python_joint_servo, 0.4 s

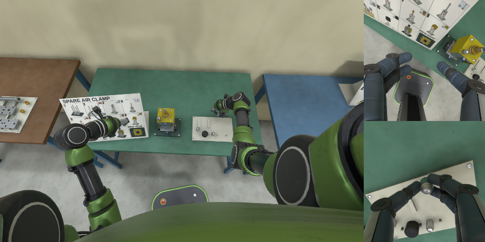R joints 22 15 61 44 -70 79, 565 -336 65, 13 -3 -99, -45 -89 -4, 9, tips 0 -12 145, 12 13 146, -12 14 146. L joints 12 -14 136 45 -92 103, 441 202 342, 40 -2 -92, 29 -95 14, 39, tips 0 29 146, 12 -27 146, -12 -28 146. Torso joints 816. Base. Camera 94 -13 1001, 44 -8 -89, -19 -98 0
right.servo_j([0.386, 0.259, 1.062, 0.775, -1.227, 1.373])
right.gripper.move(0.009)
right.move_thumb(0.000, -0.012, 0.145)
right.move_index(0.012, 0.013, 0.146)
right.move_middle(-0.012, 0.014, 0.146)
left.servo_j([0.207, -0.245, 2.381, 0.790, -1.598, 1.790])
left.gripper.move(0.039)
left.move_thumb(0.000, 0.029, 0.146)
left.move_index(0.012, -0.027, 0.146)
left.move_middle(-0.012, -0.028, 0.146)
torso.move(0.816)
base.move(0.000, 0.000, 0.000)

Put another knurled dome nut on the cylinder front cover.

right.servo_j([0.182, 0.227, 1.173, 0.879, -1.077, 1.242])
right.gripper.move(0.000)
right.move_thumb(0.000, -0.003, 0.141)
right.move_index(0.012, 0.005, 0.143)
right.move_middle(-0.012, 0.006, 0.144)
left.gripper.move(0.040)
left.move_middle(-0.012, -0.029, 0.147)
